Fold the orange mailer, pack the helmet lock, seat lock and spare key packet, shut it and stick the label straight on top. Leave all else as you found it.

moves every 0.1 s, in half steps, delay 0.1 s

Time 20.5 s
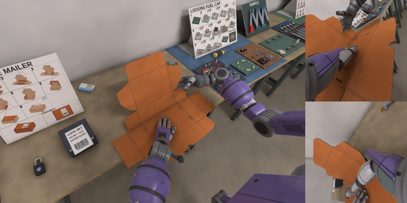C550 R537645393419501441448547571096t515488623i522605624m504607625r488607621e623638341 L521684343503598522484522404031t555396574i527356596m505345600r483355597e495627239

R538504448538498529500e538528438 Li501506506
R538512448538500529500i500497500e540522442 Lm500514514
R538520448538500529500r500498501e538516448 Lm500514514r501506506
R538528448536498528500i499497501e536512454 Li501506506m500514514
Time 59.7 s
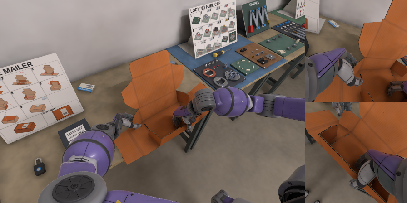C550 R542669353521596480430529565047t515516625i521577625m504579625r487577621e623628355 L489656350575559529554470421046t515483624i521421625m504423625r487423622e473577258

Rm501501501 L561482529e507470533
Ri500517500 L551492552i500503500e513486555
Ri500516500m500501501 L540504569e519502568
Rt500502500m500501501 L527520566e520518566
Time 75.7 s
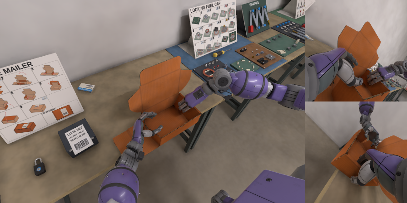C550 R551665378484595527415501447030t516528623i521573625m504573625r487569622e647620359 L511653350582519554548530417046t515483624i521423625m504422625r488422622e484614243

R508498509496490525500t500503500i500495500m500498500r500498500
R510498510494492524500t500504499i500493499m500497500r500498500
R508498509496492522500t500505499i499492499m500497500
R505498509496494515500t500506498i499492498m500496499r500498499
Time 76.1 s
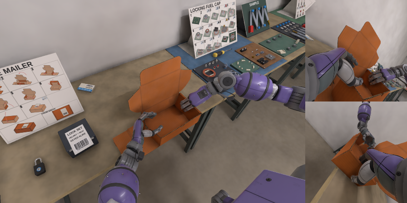C550 R552665379468591525419487443025t516531623i521571625m504571625r487568622e653620357 L511653350582519554548530417046t515483624i521423625m504422625r487422622e484614243

R504500508497498508500t500506498i499492498m500496499r500497499 Lt493507499
Rt500506499i500491498m500496499
Rt500505499i500490498m500496499r500498500
Rt501505499i500489498m500495499
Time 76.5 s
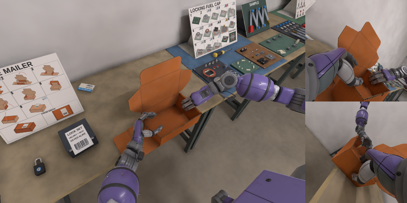C550 R552665380461589522422480441017t516538621i521570625m504569625r487568621e654621355 L510653350582519554548530417046t515483624i521423625m504422625r487422622e484614243

Rt501506498i499488498m500494499r500497499 Lt493508500
Rt501507497i499487497
Rt501509497i499486497m500493498r501496499
Rt501510497i500486496m500493498r501497499
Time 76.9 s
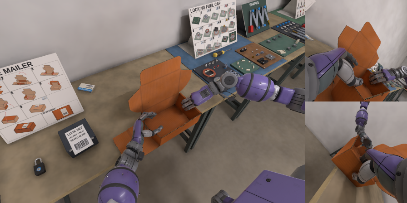C550 R552664380460589522422480441015t516539621i521569626m504568625r487567621e654621355 L510653350582519554548530417047t515485625i521423625m504422625r487422622e484614243

Rt501511496i500485496 Lt493506499
Rt501512496m500492498 Lr498501500
Rt501513495i499484496
R502502504501502498500t501514494i499484495m500492497r500497499 Lt493505499
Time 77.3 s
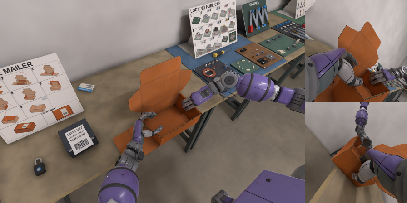C550 R552664380460589522422480441014t516539622i521568626m504568625r488567621e654621355 L510653350582519554548530417047t515485625i521423625m504422625r487422622e484614243

R497502500504504488500t502515494i499483495
R493504499504508478500t501511496i500488497m500494498e485486519 Lt494505499
R490506497505512474500t501504499i500497500m500499500r501500500
R490510497507510475500t499490502i500497500m500498500r500499501
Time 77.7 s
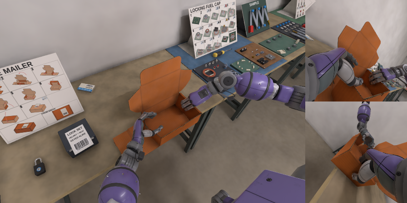C550 R552664379470592526418490443014t516537622i521567625m504566625r488565621e653619357 L511653350582519554548530417046t515484625i521423625m504422625r488422622e485614243

R493510499503506487500t499490502i500496500m500497501
R499506502498500499500t500501500i500495499m500499500r499498500
R505500506496496512500t502517495i499490497m500497498r500496500
R508498509494492518500t503525491i499486495m500495497 Lt493507499
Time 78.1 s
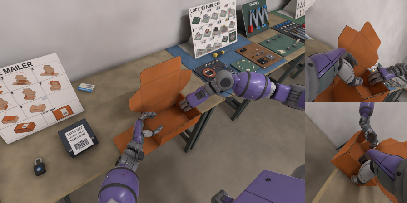C550 R551665379477593528416496445019t515532624i521566626m504566626r487564622e650619359 L511653350582519554548530417046t515483624i521423625m504422625r488422622e484614243

R508496509493492522500t504532485i499479492m500490496r501494498
R508496509494492521500t504534483i499475490m501488496r501491497
R507498508496496515500m501488495 L504522498
R501498506498498509500r500492497 Lt494507499
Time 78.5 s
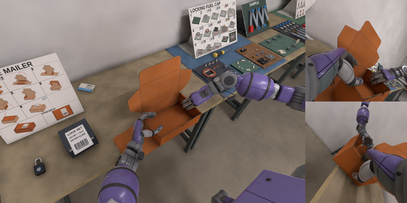C550 R552665380462590523421482441003t515543621i520560624m504562624r488562622e654619357 L511653350582519554548530417046t515483624i521423625m504422625r488422622e484614243

Rt504527486i501480492r500491497
Rt504526486m500491497
Rt504525487i500481492m500492497
Rt503527485m500491496r501490496
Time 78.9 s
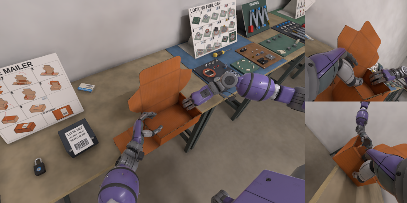C550 R552665380461589522422480440003t516542621i522560624m504562624r487562622e655620356 L511653350582519554548530417046t516483624i521423625m504422625r488423622e484614243

Lr497500499
hold
Lr497500500
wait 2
R498508503502500507500t502524488i499483493r501491497
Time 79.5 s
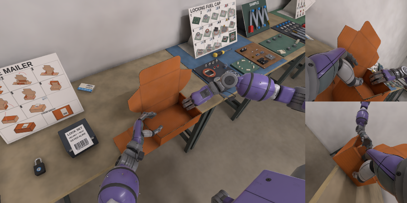C550 R552665380461589522422480440003t516543621i521560624m504562624r487562622e655620356 L511653350582519554548530417046t516483624i521423625m504422625r487422621e484614243

R498518503507498513500t501516493i499487495m500494497r501492497
R495524504511498516500t500512496i499490497m500495498 Lt494506500
R495528504511498516500t500508497i499493497m500497498
R494534505510498513500t500507498i499493498m500497499
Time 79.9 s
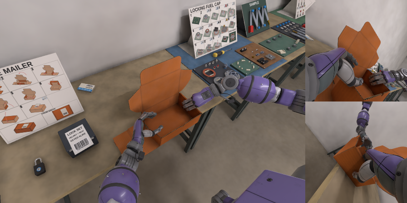C550 R552666380454585526425478438004t515542622i521560624m504561624r488562622e656622354 L511653350582519554548530417046t515484624i521423625m504422625r487422621e485614243

R494534505507498511500t501507498i500495499m500499500r500495498 Lr498501501
R496530505505498506500t502511496i500495499m500499500 Lt495505499
Rt503515494i500495498r500499500
Rt503514495r500500501
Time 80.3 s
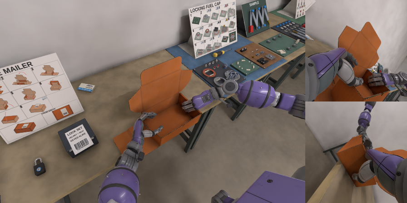C550 R551669381448580530427476437007t514537623i521558624m504560623r487559620e656625351 L511653349582519554548530417046t516484624i521423625m504422625r487421622e485614243

Ri500496498
hold
Rt503515495i500495499r500497499 Lr498502500
Rt502512496i500496499r500498499
R500518503t501504499i500498500r500499500 Lt494506500r498502499
R500516503t500499500i500500499m500501500r500501500 Lr498501499
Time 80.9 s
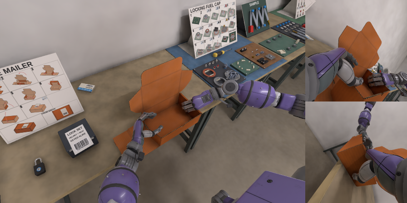C550 R551669381448580531426476437006t514538623i521558624m504560623r487560622e656624351 L511653349582519554548530417045t516483624i521423625m504422625r487422622e485614243

R499512502500496500500t500499500i500501500r500502500
R499508502498500493500t500501500i500500499r500501500 L503516500
R498504496493504479500t501500500i500501500m500501500 L503486500
R496498492490510467500t501498500i500502500m500503500r500502500 L503458500
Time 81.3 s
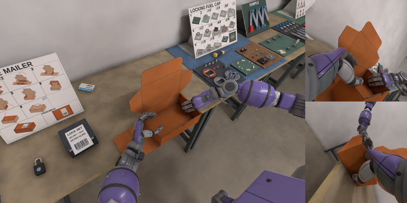C550 R551669381451582530425478438009t513536623i521560624m504561623r487562622e656624352 L511653349582519554548530417046t516484625i521423625m504422625r488423621e484614243

R496492489489514461500t501488500i500510501m500509501r500510500 L500456503t499501500r499499501
R497488488488516460500t501491500i500506501m500503501r500505500 L492478497498498496500t503500500i500497500m500497500r501496501
R497494488488512463500t501490501i500509501m500507501r500507500 L455496473481494492500t504499500r502496500
R493496489489508466500i500505501m500504501r500503500 L416504452464490487500t503501500i500496500m500496500r502496500
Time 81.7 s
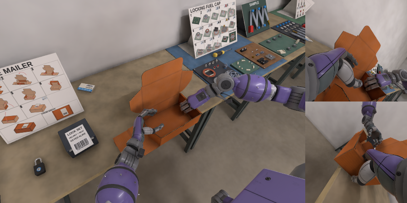C550 R552668379477594526416495446024t514528623i521567624m504567624r487569622e651620358 L511647349582518554549528417051t512488624i521422625m504422625r486422622e483611240

R490498487489506466500t500491501i500510501m500510501r500508500 L408522449461490488500t502502500i500497500m500497500r501496500
R488500486489506466500t500497500i500503500m500503500r500503500 L428544459467492490500
R490502487487506467500t500493500i500507500m500506500r500506500 L457558477481496495500t500502500i500497500m500497500r500497500
R490500487488504470500t500498500i500502500m500502500r500502500 L485560491494498498500t500502500i500498500m500498500
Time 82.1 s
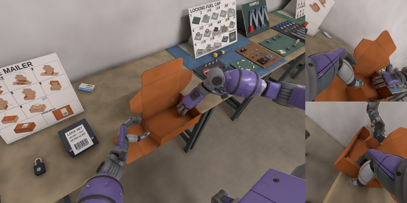C550 R551668376503598519414512451040t515520624i521576625m504575625r487575622e640618362 L494651340580525554556503417056t515489624i521418625m504418625r488417622e478600234

R492500491492502478500t500493500i500507500m500506500r500506500 L501540498
R494502495494502485500t500497500i500501500m500502500r500502500 L504516501i500499500m500499500
R496514495t500495500i500503500m500505500r500505500 L519504512t500501500
R498524496500500497500m500503500 L537504524t500502500i500498500m500499500r500499500
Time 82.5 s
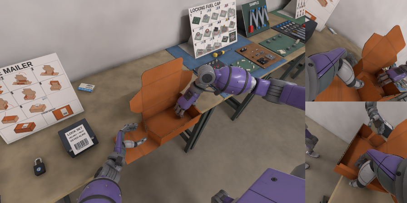C550 R550668374520597512416523451051t515514624i521581625m504579625r487580622e630617364 L492659339580526554556500417060t515491624i521416625m504416625r488415622e479604236

R498522499t501497500 L547504531i500499500
L547506531i500498500m500498500r500498500
Ri499504501 L547508531t500501500i500499500
Rm500502501 L548506532t500502500i500498500r500498500
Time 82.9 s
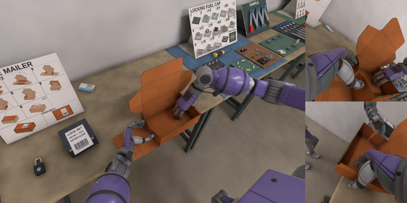C550 R549669373520597512416523451055t515510624i522579625m504581625r487583622e629617364 L501660344580526554556500417063t515492624i521414625m504414625r488414622e481607238

Rt500502501i499506501m500503501 L548504532
L545504530t500503500i500497500m500498500r500498500
Rt500503501i499507501 L531504522t500505500i500496500m500497500r500497500
Ri499507500 L514504511r500498500
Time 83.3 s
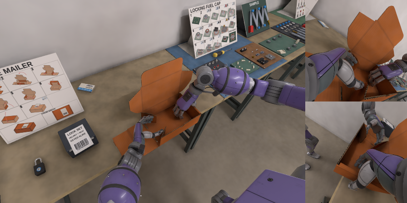C550 R549669373520597511416523451057t515509625i521579625m504581625r487583622e629617364 L511661351580526554556500417066t515493624i521413625m504413625r488412622e483612242

Rt500504500i499508500m500503500 L507500508t500507500i500496500m500494500r500496500
Rt500504500 Lt501505500i500498500r500498500
Rt500504500i498508500 L504502505t501508499i500496500m500492500r500495500
Rt500504500i498509500 L504502505
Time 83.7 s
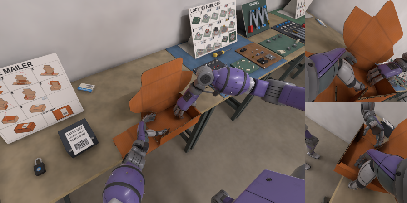C550 R550669373520597511416523451056t515510625i521580625m504582625r487583622e629617364 L513661352580526554556500417077t514500624i521408625m504408625r487408622e484614242

Rm500502501 Lt501509499i500495500m501491500r500494500
Ri498510500 L502500504m501492500
hold
hold
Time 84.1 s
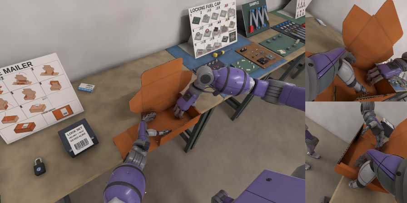C550 R550669373520597511416523451055t515512624i521580625m504583625r487583622e629617364 L514661353580526554556500417092t515508624i521402625m504400625r487402622e484614243

Ri499510500 Lt500501500m500499500
Ri499511500 Lt500494502i500502501
Rt501502500 Lt500488502i500505501m500502500
Lt500484502i500507501m500504500
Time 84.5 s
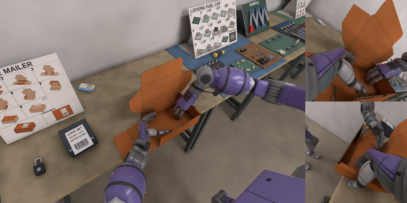C550 R550669373520597511416523451055t515512624i520581625m504583625r487583622e629617364 L514661353580526555556500417092t515508624i521402626m504398625r487401622e484614243

Ri500511500 Lt500481501i500509501m500506500
Rt500501500 L497502500t500488500
Lt500499500i499500500
Lt500508500i500496500
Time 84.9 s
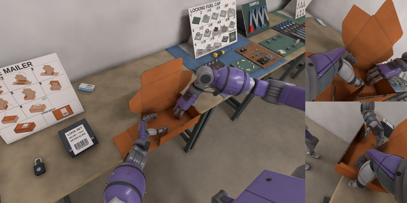C550 R549669373520597511416523451055t515512624i520582625m504583625r487583622e629617364 L514661353580526555556500417063t515487626i521412627m504404625r487401622e484614243

Ri500511500 Lt500511500i500494499m500499500
Lt500510499i500495499
Rt500501500 Lt500508499m500498500
Rt499500500i500512500 Lt500506499i500497500
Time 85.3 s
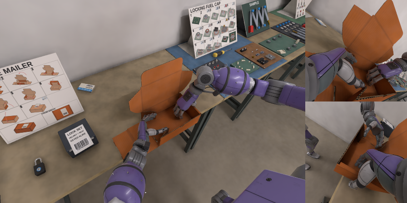C550 R549669373520597511416523451055t515512624i521581625m504583625r487583622e629617364 L514661353580526555556500417074t515495626i521406626m504405625r487401622e484614243

Lt500505499i500498500m500498500
Ri501512500
hold
L497500500t500503500
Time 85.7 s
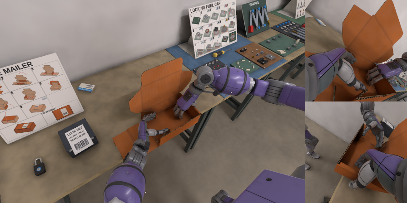C550 R549669373520597511416523451056t515512624i521582625m504583625r487583622e629617364 L514661353580526555556500417082t515500625i521403626m504404626r487401622e484614243

Rm499501501 L494500498t500500499i500502499m500502499r500504500
Rt501500500 L491500495t500492501i500503501m500502500
Ri501513500 L486498492t501476500i500511501m500506500r500506500
L480498490t502461495i500521500m500512499
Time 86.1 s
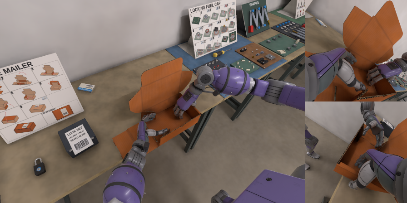C550 R549669373520597511416523451056t515511624i521581625m504583625r487583622e629617364 L513661352580526555556500417078t515499625i521405626m504406625r487404622e484613242

L463496479t502462492i500522499m500512499r500505500
L435492460t502475492i500519497m500512499
Rt499500500 L420488446502500504500t501493496i500509497m500506499
L423488446504502511500t499513503i500497499m500499500r500502500e481456472
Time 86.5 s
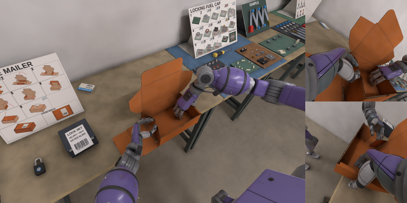C550 R549669374519597511416522451056t516511624i521582626m504582626r487583622e629617364 L506659347580526555556500417016t517457619i521430625m504420624r488410622e481609239

Rt499501500i500514499 L445488457511506521500t498523506i500492501m500501501r500510500
L466486469519508538500t498530506i500486502m500496502r500506500
L486488476524508547500t499517503i500494501m500501501r500508500
L493490477528510552500t499513501i500492500m500495500r500499500
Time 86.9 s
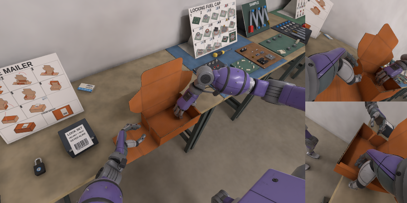C550 R549669374519597511416522451056t515511624i521582625m504582625r487583622e629617364 L493656336575537555551520416045t516481624i521422626m504420626r488418622e479602232

L494492475528510552500t500503500i500498500m500499500r500501500
L494492475526510551500t500503500i500498500m500498500r500498500
L495494474528510552500t500499500i500502500m500502500r500501500
L495498474528508552500
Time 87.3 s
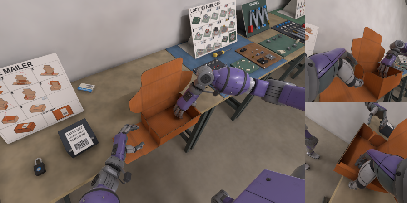C550 R549669373519597511416522451056t515511624i521582625m504582626r487583622e629617364 L492655332564550558534550420054t515487624i521419626m504418626r488418622e480602227

Rm500502500 L498500473526508551500i501500500m500501500r500503500
L498502473526510551500t500494500i500503500m500502500
L498504473528510552500t500498500i500502500
Rt500502500m500501500 L496508472528510552500t500495500i500503500m500502500r500502500
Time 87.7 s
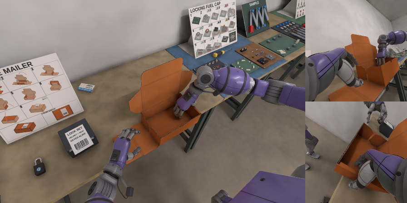C550 R549669374519597511416522451057t515511624i521583625m504583625r487583622e629617364 L491655326546559566505572431050t515485625i521420626m504420625r488421622e481602222

Ri500513500 L497508475523508543500t501487498i500508499m500505499
L497506485513506525500t500501500i500501500m500501500
L498502496504502511500t500504500
L499502502
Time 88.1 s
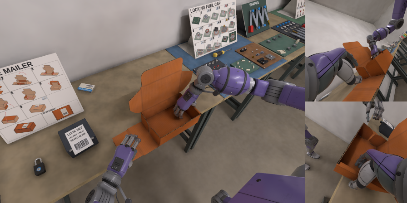C550 R549669374519597511416522451056t515512624i521583625m504583625r487583622e629617364 L490656321532560574478580444036t516476624i521426625m504424625r488422622e483602219

Rt500501501i500513500m500499500 L499502502500500500500
hold
hold
Rt500501500 L501534460504498498500
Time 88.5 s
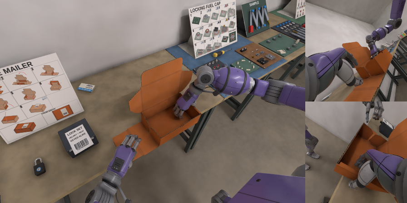C550 R549669374519597511416522451056t515511625i521583626m504583625r487583622e629617364 L490656321531560574477580445045t515483624i521423626m504423625r488422622e483602219

L500566424505494496500
Ri500512499 L491580440504494498500m500501500
L477572487
R501518498 L470544525e504538546
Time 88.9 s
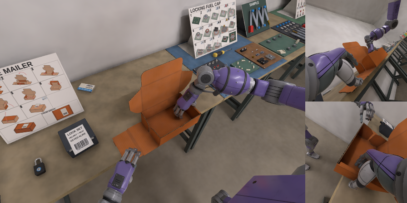C550 R550669373519597511416522451056t515511625i521583626m504582625r487583622e629617364 L489668310529557577479582447045t515483624i521423626m504423625r488422622e486609219

L470510542501502498500
Rt500501499 L486468537504510498500
Ri500511500 L505436529508520496500
L508420532505528496500
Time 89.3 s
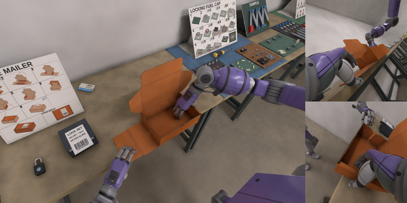C550 R549669374519597511416522451056t515511625i521583625m504582625r487583622e629617364 L485669317533555577478583449045t515483624i521423626m504424625r488422622e486611226

L505418542501532498500t499499500
L507422553500534500500
L514430557501534498500
L524434564501536498500
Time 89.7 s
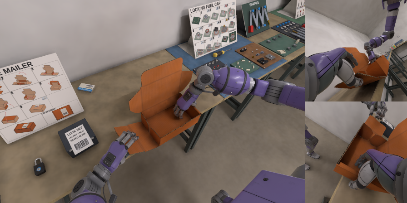C550 R549669373519597511416522451056t515512624i521582625m504582625r487583622e629617364 L487652324549553569469585457046t515485624i521423626m504424625r488422622e481606232

Rt500500501 L534446564500534500500t500497500
L549452561500526500500
L564462555500518500500
L568478550501510498500t499497500
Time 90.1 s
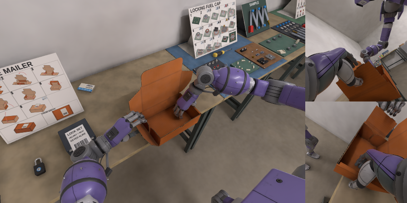C550 R549669374519597511416522451056t515511624i521582625m504582625r487583622e629617364 L495640337564553555460585466045t515484624i521423626m504424625r488422622e479604246

L572490551505504494500e505510532
L568512550t501494500e511520531
Ri500507500r500498500 L558528543502500497500t501496500
Rt500506500i500499500m500498500r500495500 L544542532
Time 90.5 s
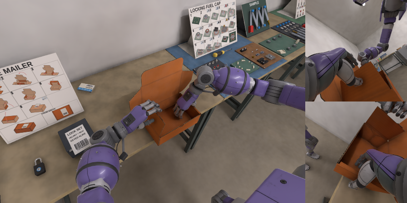C550 R549669373519598511416522451057t515511625i521584626m504582625r487583622e629617364 L510637347568551553460586469045t515484625i521423626m504424625r488422622e480606252

Rt500510499i500495500m500497500 L533550523
L516536512
Rt500505500i500497500m500499500 L500512503t500503500
Rt500501500i500498500m500501500 L475488486t500504500
